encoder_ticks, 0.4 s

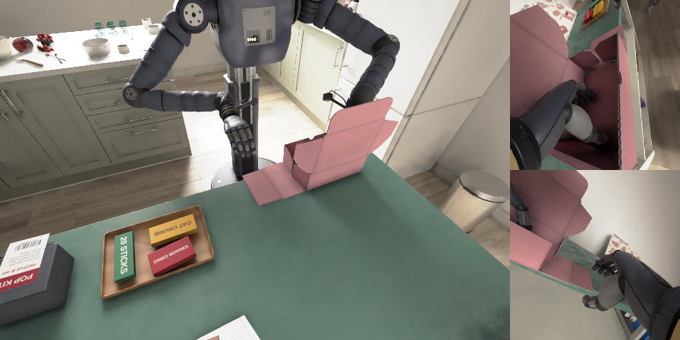R joints 8 50 -59 132 -45 -68 90, 444 -168 913, 64 5 -76, 76 -7 64, 57, tips 15 11 124, 21 83 126, 4 83 125, -12 84 121, -27 85 109. L joints 63 41 -82 95 72 -45 -6, 539 87 876, 2 0 -100, -51 86 -1, 75, tips 15 1 124, 21 -90 125, 4 -89 125, -13 -92 121, -27 -91 109. Torso joints 735. Base. Camera 1011 -368 1419, -67 26 -70, 36 93 0
2140,2617,1374,3548,1532,1275,3072,57,15,11,124,21,83,126,4,83,125,-12,84,121,-27,85,109,2767,2512,1112,3133,2868,1541,1978,75,15,1,124,21,-90,125,4,-89,125,-13,-92,121,-27,-91,109,735,0,0,2048

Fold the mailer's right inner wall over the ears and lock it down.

2057,2544,1318,3317,1161,1238,3289,57,15,10,124,21,83,126,4,83,125,-12,85,121,-27,86,110,2752,2510,1106,3117,2874,1558,1959,60,15,-4,125,21,-90,125,4,-90,126,-13,-92,121,-28,-93,108,734,0,0,2048
